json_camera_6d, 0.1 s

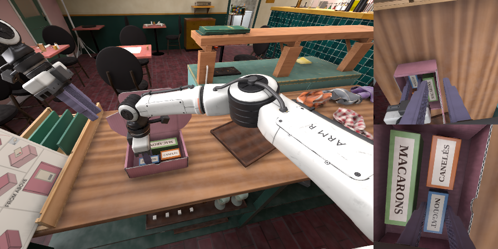R -150 145 564, 0 74 67, 21 66 -73, 36. L -322 -39 487, 42 62 67, -21 -65 73, 30. Base. Head -12 42. Camera 512, 0 -74 -67
{"right": {"position": [-0.150, 0.145, 0.564], "rotation": [0.978, -0.141, 0.156, 0.210, 0.656, -0.725], "gripper": 0.036}, "left": {"position": [-0.322, -0.039, 0.487], "rotation": [-0.884, 0.447, 0.136, -0.214, -0.645, 0.733], "gripper": 0.030}, "base": [0.000, 0.000, 0.000], "head": [-0.211, 0.734]}

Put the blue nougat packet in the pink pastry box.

{"right": {"position": [-0.150, 0.144, 0.563], "rotation": [0.978, -0.142, 0.156, 0.211, 0.655, -0.725], "gripper": 0.051}, "left": {"position": [-0.322, -0.040, 0.487], "rotation": [-0.884, 0.447, 0.136, -0.214, -0.646, 0.733], "gripper": 0.030}, "base": [0.000, 0.000, 0.000], "head": [-0.211, 0.734]}
